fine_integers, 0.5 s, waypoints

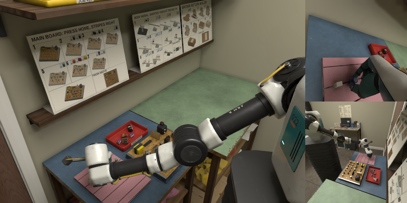R 617 -215 5, 0 0 -100, 34 -94 0, 3, tips 15 32 124, 16 58 125, 6 43 72, -10 40 64, -21 40 57. Base. Camera 303 387 735, 13 -85 -52, -99 -16 1
61674,-21495,460,-30935,-5395,55,323,1518,3248,12402,1581,5812,12517,619,4330,7206,-997,4012,6395,-2135,3954,5720,0,0,0

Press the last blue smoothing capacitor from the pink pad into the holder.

61675,-21495,2046,-30936,-5395,52,31,1715,4739,11865,1831,4436,12014,624,4337,6641,-990,4057,5849,-2060,4054,5335,-15,2,0
